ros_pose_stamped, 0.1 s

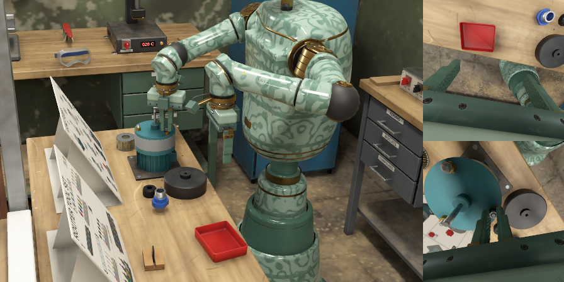R 430 22 165, 0 0 -100, -88 47 0, 12. L 372 382 263, 0 0 -100, 0 -100 0, 110. Base. Camera 822 1706 979, -27 -85 -45, -96 29 4
right_pose: {position: {x: 0.4303, y: 0.0219, z: 0.1648}, orientation: {x: 0.515, y: -0.857, z: -0.001, w: 0.001}}
right_gripper: {position: 0.0121}
left_pose: {position: {x: 0.3721, y: 0.3822, z: 0.2631}, orientation: {x: -1.000, y: 0.000, z: 0.002, w: 0.002}}
left_gripper: {position: 0.1100}
base: {forward: 0.0000, left: 0.0000, turn_left: 0.000}

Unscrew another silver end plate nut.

right_pose: {position: {x: 0.4298, y: 0.0228, z: 0.1642}, orientation: {x: 0.691, y: -0.723, z: -0.002, w: -0.001}}
right_gripper: {position: 0.0000}
left_pose: {position: {x: 0.3720, y: 0.3824, z: 0.2631}, orientation: {x: -1.000, y: 0.000, z: 0.002, w: 0.002}}
base: {forward: 0.0000, left: -0.0001, turn_left: 0.000}
